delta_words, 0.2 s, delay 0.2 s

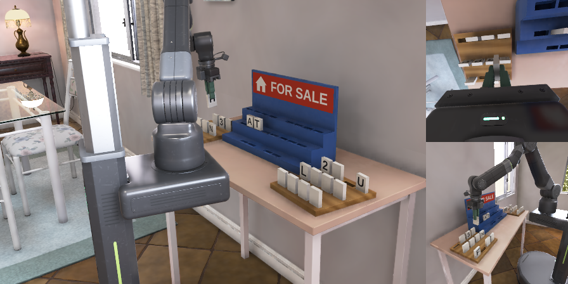R -29 432 1843, 7 99 7, 53 2 -85, 11. Base. Camera 1391, -2 33 94, 100 5 0

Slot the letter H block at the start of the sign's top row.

R right 82 up 14 near 24 tipaway 6 cw 47 tipleft 1 close 11 B500500500
